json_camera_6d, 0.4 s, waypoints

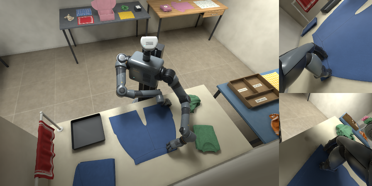R 263 126 1447, -4 58 81, 90 -34 29, 44, tips 16 18 123, 26 77 125, 6 79 124, -15 77 121. L 279 459 1205, -4 59 81, 95 -23 22, 43, tips 17 -19 123, 26 -78 125, 6 -79 124, -15 -77 121. Base. Camera 1252, 4 -59 -81
{"right": {"position": [0.263, 0.126, 1.447], "rotation": [-0.443, -0.741, 0.504, 0.895, -0.340, 0.288], "gripper": 0.044, "thumb": [0.016, 0.018, 0.123], "index": [0.026, 0.077, 0.125], "middle": [0.006, 0.079, 0.124], "ring": [-0.015, 0.077, 0.121]}, "left": {"position": [0.279, 0.459, 1.205], "rotation": [-0.316, -0.772, 0.552, 0.948, -0.234, 0.216], "gripper": 0.043, "thumb": [0.017, -0.019, 0.123], "index": [0.026, -0.078, 0.125], "middle": [0.006, -0.079, 0.124], "ring": [-0.015, -0.077, 0.121]}, "base": [0.000, 0.000, 0.000]}

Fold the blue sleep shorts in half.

{"right": {"position": [0.261, 0.129, 1.449], "rotation": [-0.431, -0.748, 0.504, 0.901, -0.327, 0.285], "gripper": 0.021, "thumb": [0.017, 0.030, 0.121], "index": [0.025, 0.067, 0.123], "middle": [0.006, 0.072, 0.124], "ring": [-0.014, 0.070, 0.121]}, "left": {"position": [0.277, 0.462, 1.208], "rotation": [-0.316, -0.775, 0.548, 0.948, -0.235, 0.215], "gripper": 0.021, "thumb": [0.018, -0.031, 0.121], "index": [0.026, -0.068, 0.123], "middle": [0.006, -0.071, 0.124], "ring": [-0.014, -0.070, 0.121]}, "base": [0.000, 0.000, -0.001]}
